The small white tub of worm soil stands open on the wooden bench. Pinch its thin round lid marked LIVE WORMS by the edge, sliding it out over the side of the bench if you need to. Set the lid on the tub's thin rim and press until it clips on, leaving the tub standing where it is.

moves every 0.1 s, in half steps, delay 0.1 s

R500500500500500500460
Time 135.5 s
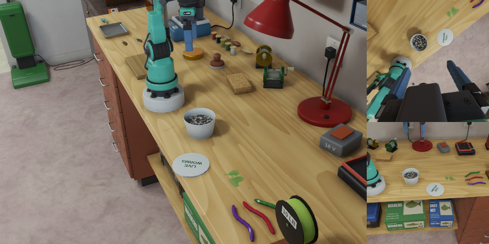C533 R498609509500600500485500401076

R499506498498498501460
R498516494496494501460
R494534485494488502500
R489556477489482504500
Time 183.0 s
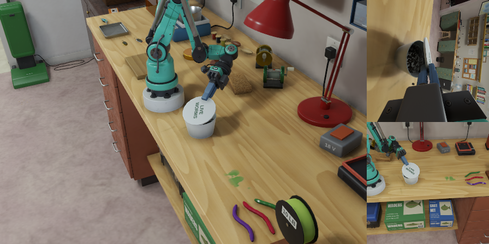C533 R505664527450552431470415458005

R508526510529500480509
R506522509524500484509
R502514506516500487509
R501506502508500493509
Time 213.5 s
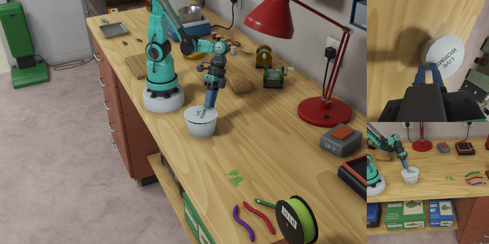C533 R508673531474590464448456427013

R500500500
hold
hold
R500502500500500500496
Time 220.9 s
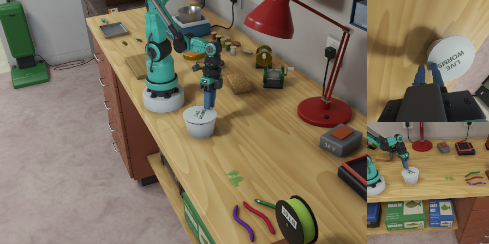C533 R509673532489598485443481420014

R500506500513500490500
R500506500513500490500
R500506500513500490500
R500506500513500490500
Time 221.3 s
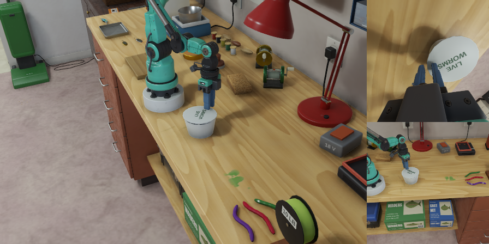C533 R509672532496600494442493419014

R500506500513500490500
R500506500513500490500
R500506500513500489500
R498506501513500489500
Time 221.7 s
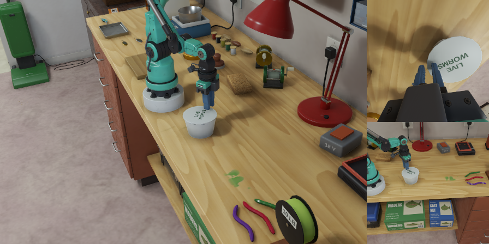C533 R509672531502600503442504419014

R498508501512500491500
R500508500509500494500
R500508500507500497500
hold
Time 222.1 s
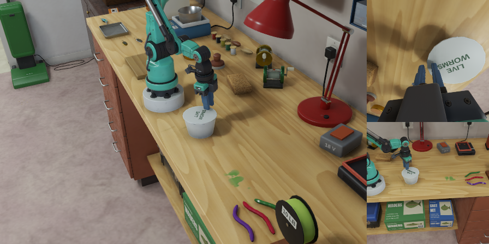C533 R509671531508599511442514420013

hold
R498512501
R498514501
R498516501
R499518503
R501520502
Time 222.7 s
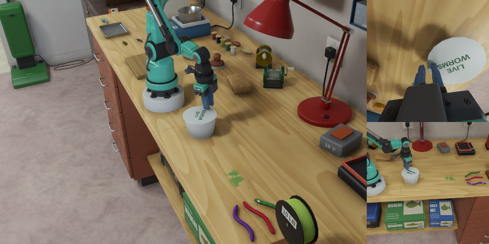C533 R509672531509599512442515420013

hold
R501522502
hold
hold
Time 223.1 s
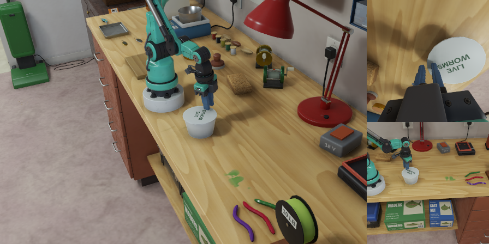C533 R509672531508599512442514420013

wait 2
R498514501
R498506501
R498488501
R500468500502500499540
R500440500502500499540
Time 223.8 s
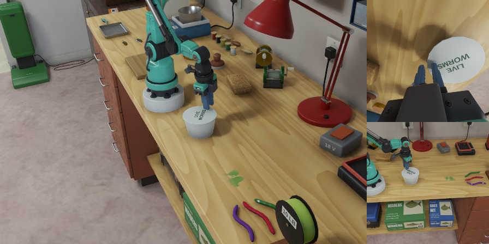C533 R508671531509599512442515420014

R500422500500500500540
R500416500500500500540
R500426500500500500540
R499444503
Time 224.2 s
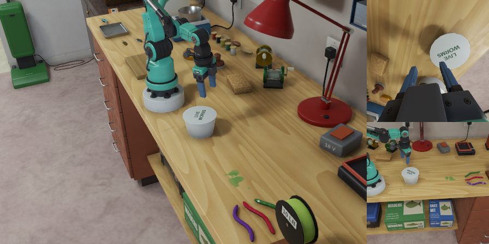C533 R508655531509599513442516420054

R499464503
R500484500
hold
R500500500
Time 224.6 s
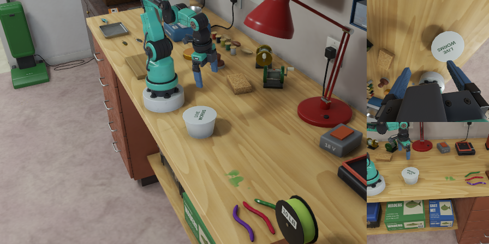C533 R508647532509599513442515420075

hold
hold
hold
hold
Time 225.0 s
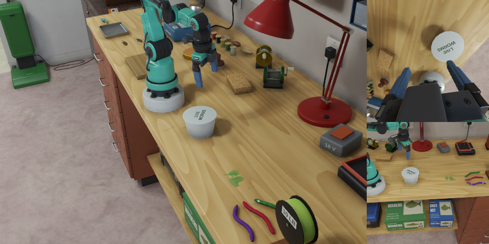C533 R508647532509599513442516420075

hold
hold
hold
hold
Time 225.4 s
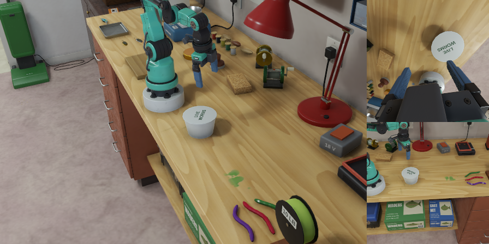C533 R508647532509599513442516420075

done
